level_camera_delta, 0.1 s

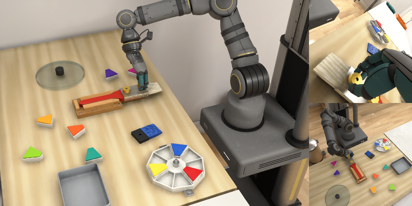R -42 794 1083, 0 100 1, 33 1 -95, 18, tips 13 25 104, 18 56 105, 3 55 104. Base. Camera 843, 0 63 78, 100 0 0

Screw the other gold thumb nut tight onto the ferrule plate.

R500499499499554500485t501514496i499490497m500497499 B500500500
